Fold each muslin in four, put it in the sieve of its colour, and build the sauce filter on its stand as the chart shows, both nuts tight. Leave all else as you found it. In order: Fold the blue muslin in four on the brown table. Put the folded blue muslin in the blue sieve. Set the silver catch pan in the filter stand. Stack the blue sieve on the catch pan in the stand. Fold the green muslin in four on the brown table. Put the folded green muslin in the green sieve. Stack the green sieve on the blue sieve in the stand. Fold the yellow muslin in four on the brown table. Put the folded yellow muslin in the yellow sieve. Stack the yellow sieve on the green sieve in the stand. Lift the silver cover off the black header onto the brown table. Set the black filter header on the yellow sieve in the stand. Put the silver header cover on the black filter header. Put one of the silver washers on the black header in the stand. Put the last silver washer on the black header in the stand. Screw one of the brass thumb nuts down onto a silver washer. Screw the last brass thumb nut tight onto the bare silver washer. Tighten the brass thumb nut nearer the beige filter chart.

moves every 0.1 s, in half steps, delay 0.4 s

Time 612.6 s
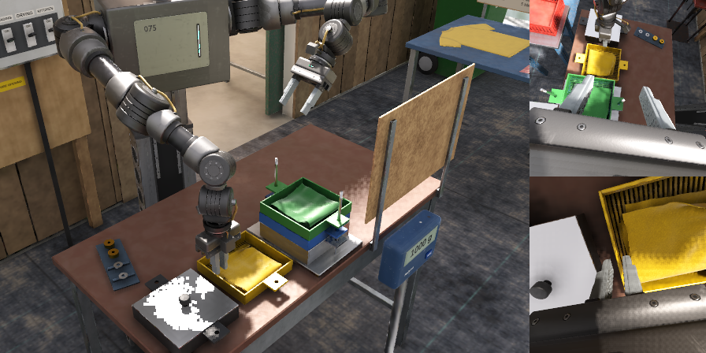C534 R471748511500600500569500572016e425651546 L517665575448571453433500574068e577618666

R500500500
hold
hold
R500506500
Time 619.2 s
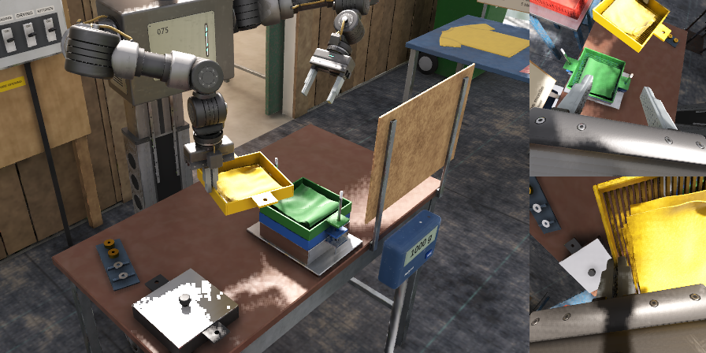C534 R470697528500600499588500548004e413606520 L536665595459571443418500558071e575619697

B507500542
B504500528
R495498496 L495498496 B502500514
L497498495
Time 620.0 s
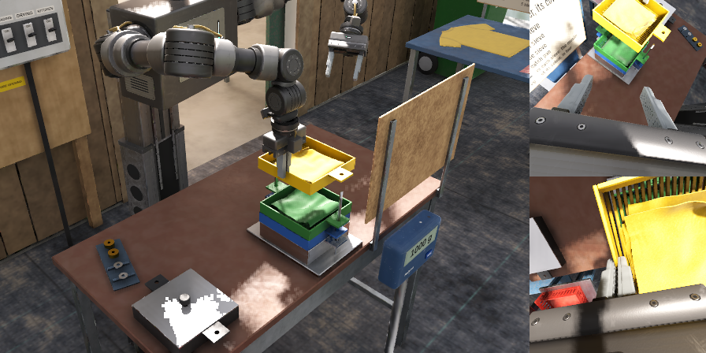C534 R511697544500600499570501571004e459606520 L555665627478571433405500531071e562619736

L499500503
hold
hold
hold
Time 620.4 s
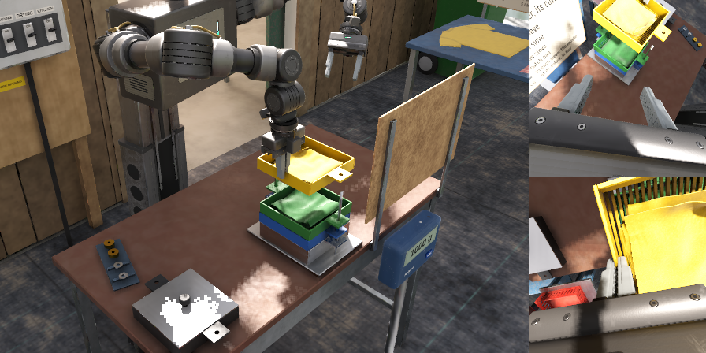C534 R511697543500600499570500571004e459606519 L555665626478571433405500531071e563619735

hold
R502502503
R505508504
R507516507
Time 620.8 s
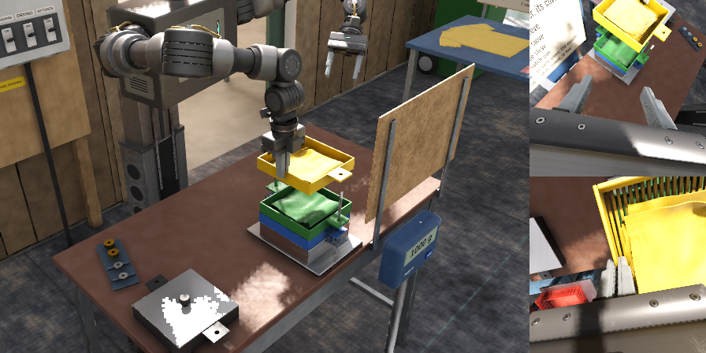C534 R510697543500600499570500571004e459606519 L555665626478571433405500531071e562619735

R510520508503498501500
R507522507
R505524504
R501526502
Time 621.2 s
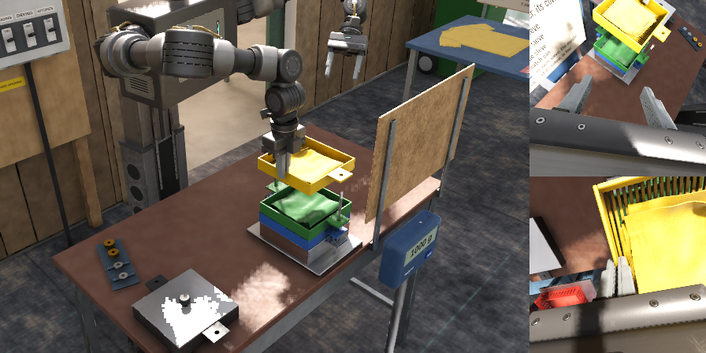C534 R511698544500600499570500571004e459607519 L555665626478571433405500531071e562619735

R498524501
R497520499
R500514500
R500506500
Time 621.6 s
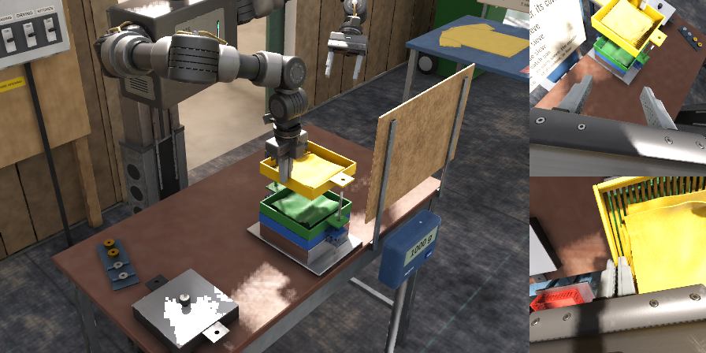C534 R513702545499600500570500572004e462610520 L555665626478571433405500531071e562619735

hold
hold
hold
R500500500
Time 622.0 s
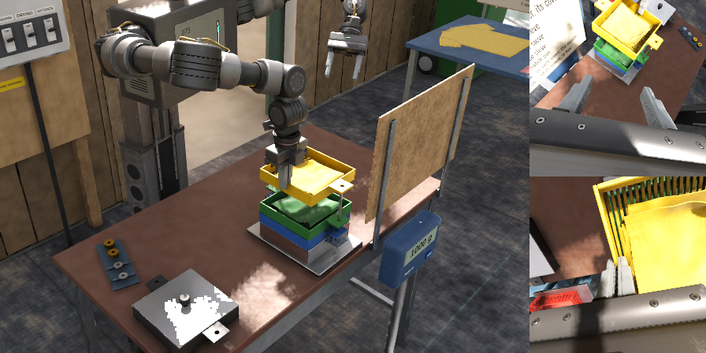C534 R512707545499600500570500572004e462613520 L555665626478571433405500531071e562619735

R498506501
R498510501502500499500
R498512501
R500510500
R498510501
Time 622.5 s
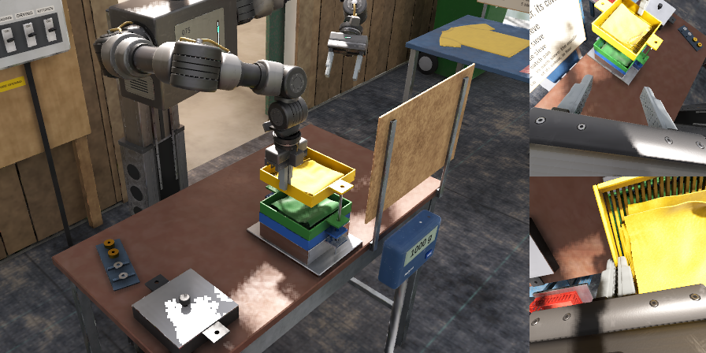C534 R512707545499600500570500572004e462613520 L555665626478571433405500531071e562619735

R499510503
R498510501
R500510500
R500510500
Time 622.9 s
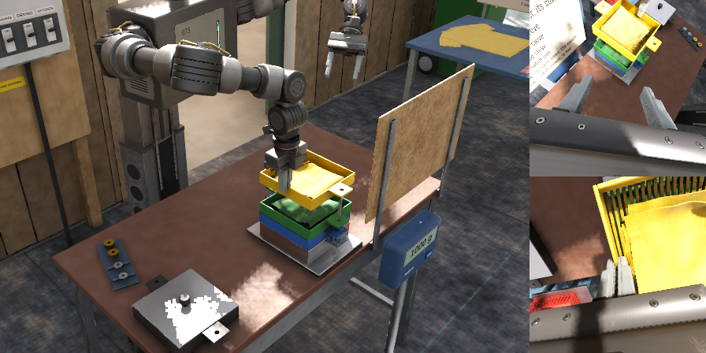C534 R512710545499600500570500572004e463615519 L555665626478571433405500531071e562619735

R500508500
hold
hold
hold
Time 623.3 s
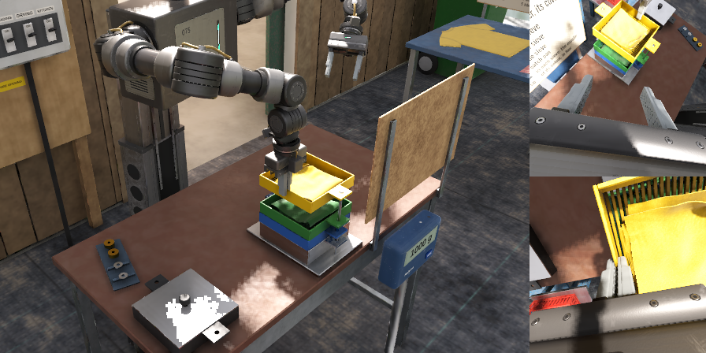C534 R512712545499600500570500572004e463617519 L555665626478571433405500531071e562619735

R501506502
R501514502
R498524501
R500530500
R500534500
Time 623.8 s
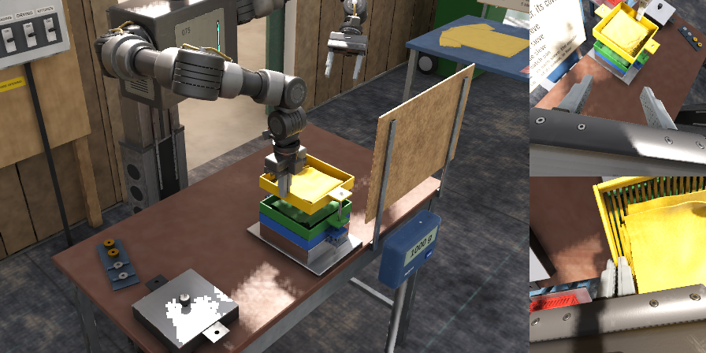C534 R512713545499600500570500572004e463618519 L555665626478571433405500531071e562619735

R500534500501500497500
R498526501
R498520501
hold
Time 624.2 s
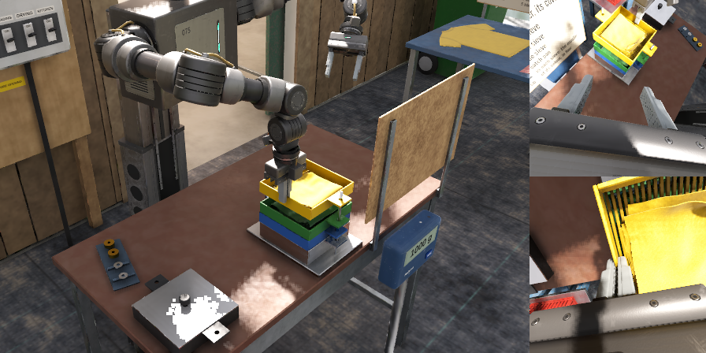C534 R512718545499600501570500572004e464621519 L555665626478571433405500531071e562619735

R500502500
hold
hold
R500500500
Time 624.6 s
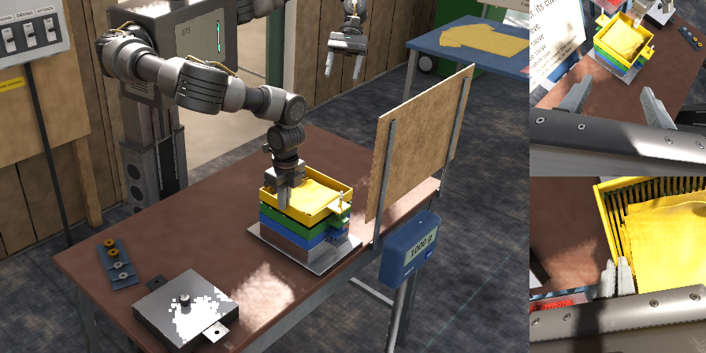C534 R512724545500600500570500572004e465625519 L555665626478571433405500531071e562619735

R500504500
R499506503
R499508503
R500508500
R499508498
R500506500
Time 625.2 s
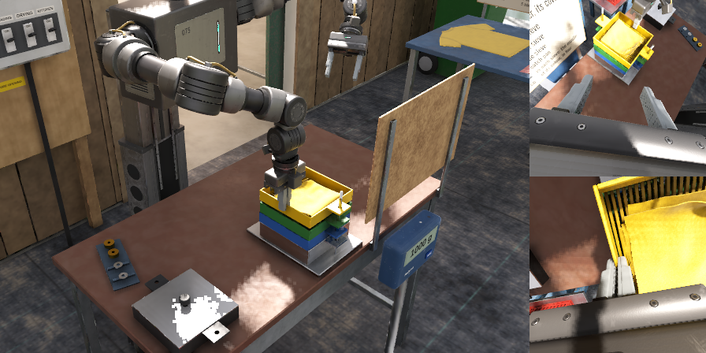C534 R512724545500600500570500572004e465626519 L555665626478571433405500531071e562619735

R498506501
R500498500
hold
R500498500
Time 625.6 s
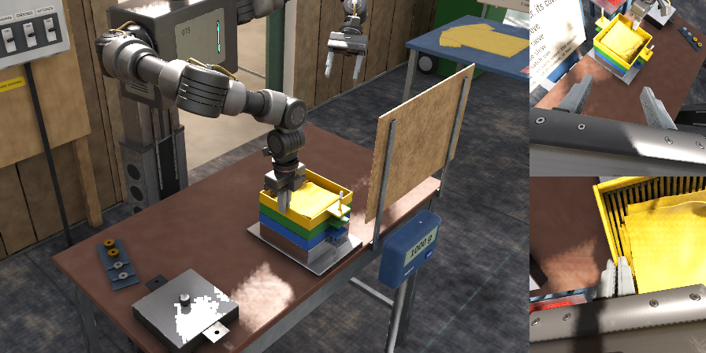C534 R512726545500600500570500572004e465627519 L555665626478571433405500531071e562619735

hold
hold
hold
R500500500501500502510
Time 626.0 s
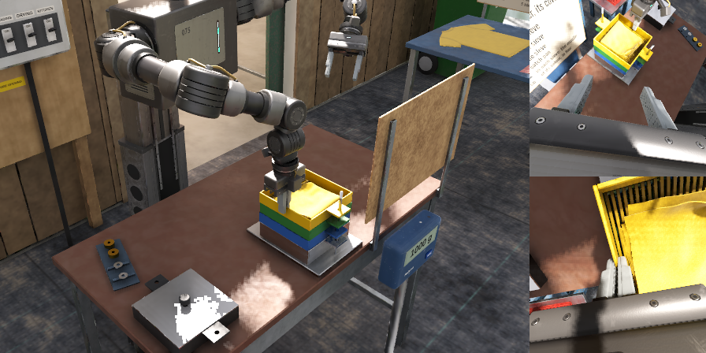C534 R512726545500600500570500572004e465627519 L555665626478571433405500531071e562619735

R500500500499500503500
hold
hold
hold
hold
